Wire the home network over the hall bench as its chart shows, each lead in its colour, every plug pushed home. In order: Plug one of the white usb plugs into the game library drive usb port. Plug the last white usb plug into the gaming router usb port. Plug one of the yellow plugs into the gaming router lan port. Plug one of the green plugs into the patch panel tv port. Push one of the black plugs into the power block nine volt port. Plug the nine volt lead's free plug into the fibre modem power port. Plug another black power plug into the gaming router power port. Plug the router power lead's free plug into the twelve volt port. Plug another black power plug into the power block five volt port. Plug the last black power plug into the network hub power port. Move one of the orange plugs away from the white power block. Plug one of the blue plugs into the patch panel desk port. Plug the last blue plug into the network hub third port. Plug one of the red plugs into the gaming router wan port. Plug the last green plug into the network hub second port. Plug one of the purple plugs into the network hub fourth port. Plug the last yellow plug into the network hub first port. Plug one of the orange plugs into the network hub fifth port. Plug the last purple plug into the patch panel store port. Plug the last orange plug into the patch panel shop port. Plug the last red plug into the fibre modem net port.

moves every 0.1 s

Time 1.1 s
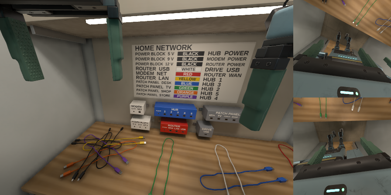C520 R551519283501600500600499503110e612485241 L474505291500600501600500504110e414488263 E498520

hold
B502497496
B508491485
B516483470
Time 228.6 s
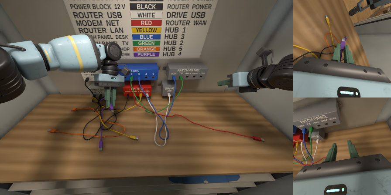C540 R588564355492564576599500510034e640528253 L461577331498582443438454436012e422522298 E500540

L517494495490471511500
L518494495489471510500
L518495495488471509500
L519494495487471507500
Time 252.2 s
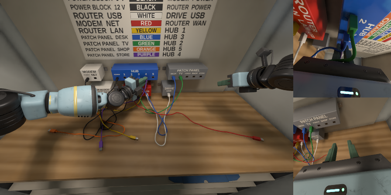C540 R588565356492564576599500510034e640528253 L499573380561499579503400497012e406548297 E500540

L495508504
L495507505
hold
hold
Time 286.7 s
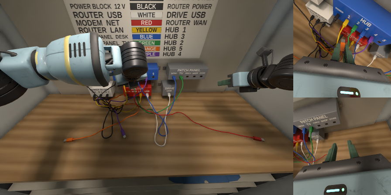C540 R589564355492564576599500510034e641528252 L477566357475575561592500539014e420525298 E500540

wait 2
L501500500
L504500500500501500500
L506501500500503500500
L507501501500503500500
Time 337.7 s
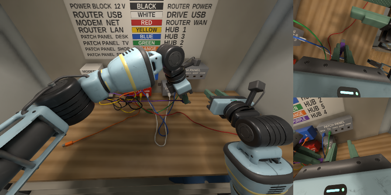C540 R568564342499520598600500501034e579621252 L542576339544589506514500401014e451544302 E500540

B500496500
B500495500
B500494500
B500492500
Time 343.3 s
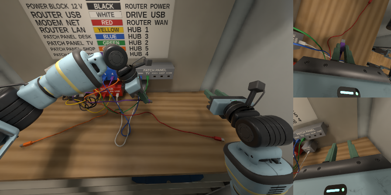C540 R568565342499520598600500501034e580621252 L499576339544590506514500401014e412549299 E500540

L484500500 B500485500
L484500501e487498495 B500486500
L486500500 B500487500
L487500500 B500487500
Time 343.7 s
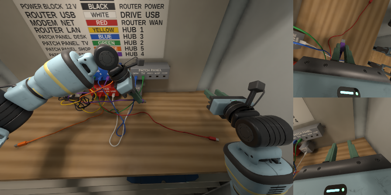C540 R568565342499520598600500501034e579621252 L492576339544590507514500401014e406549296 E500540

L487500500 B500488500
L488500501 B500489500
L490500500 B500490500
L490500500 B500491500
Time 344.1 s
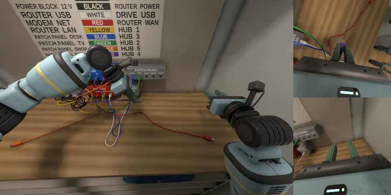C540 R568565342499520598600500501034e579621252 L487576339544590507514500401014e402550295 E500540

L491500500 B500492500
L492500500 B500493500
L494500500 B500494500
L495500500 B500495500
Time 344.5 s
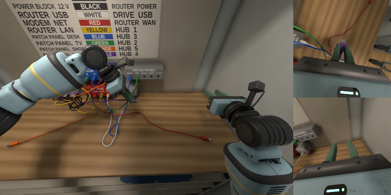C540 R568565342499520598600500501034e579621252 L484576339544590506514500401014e400550293 E500540

L496500500 B500496500
L497500500 B500497500
hold
L499500500
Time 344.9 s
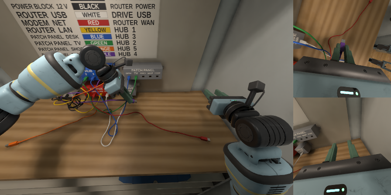C540 R568565342499520598600500501034e579621252 L482576339544590506514500401014e399550293 E500540

hold
hold
hold
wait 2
L502500500
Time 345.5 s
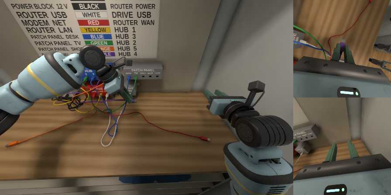C540 R568565342499520598600500501034e579621252 L482576339544590506514500401014e399550293 E500540

L504499501500499499500
L506498501
L506498501500499499500
L507499501
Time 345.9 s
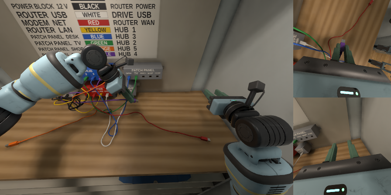C540 R568565342499520598600500501034e579621252 L484576339544589507515500401014e400550294 E500540

L507499501500499498500
L507498501
L507498501
L509498500501499498500
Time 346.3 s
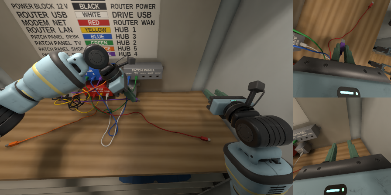C540 R568565342499520598600500501034e579621252 L486575340546589507516500401014e402550294 E500540

L509498500
L509498500500500498500
L510497500500500498500
L510497500500499498500
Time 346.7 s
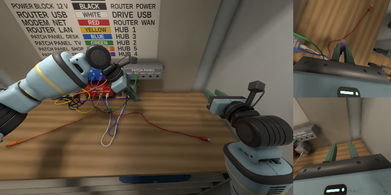C540 R568565342499520598600500501034e579621252 L489575341547588509517500402014e403551295 E500540

L510497500
L510498500500499498500
L510498500
L510498500500500498500
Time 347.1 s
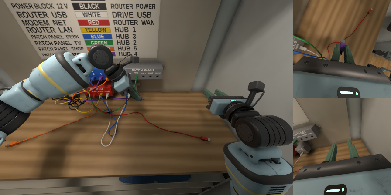C540 R568565342499520598600500501034e579621252 L491574341548587509519500402014e405551295 E500540

L510497500501499498500
L510497500
L510497500500500498500
L510498500500500498500
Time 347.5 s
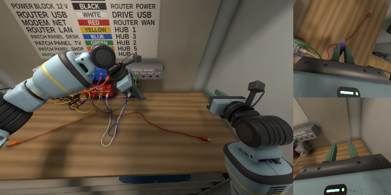C540 R568565342499520598600500501034e579621252 L493574342549586511520501402014e406551296 E500540

L510498500500499498500
L510497500500499498500
L510497500500499498500
L510497500
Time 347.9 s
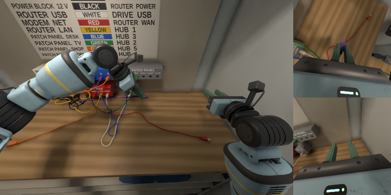C540 R568565342499520598600500501034e579621252 L496573343551586511521500402014e408551297 E500540

L510497500501500498500
L511497500501499497500
L511497499
L511497499
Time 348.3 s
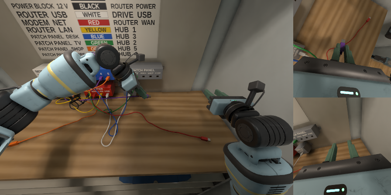C540 R568565342499520598600500501034e580621252 L498573343552584513523500403014e409551297 E500540

L512497500500500498500
L512497500500499497500
L511497499
L511497499
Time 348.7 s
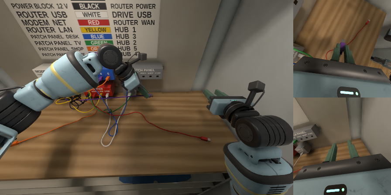C540 R568565342499520598600500501034e579621252 L500573344553584513524500403014e411551298 E500540

L511497500501499498500
L512497500501499497500
L512497499
L512496499500500498500
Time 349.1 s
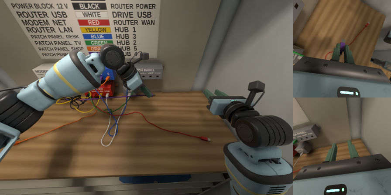C540 R568565342499520598600500501034e580621252 L503572345554583514525500403014e412551298 E500540

L511496500500499498500
L511497500500499497500
L512497499
L512497499501499498500e505497502
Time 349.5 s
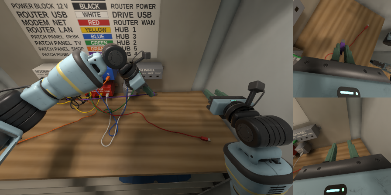C540 R568565342499520598600500501034e580621252 L505572345556582515526500404014e414552299 E500540

L512496500501499498500e503496501
L512496499500499497500
L500500498500501500500
L498501497
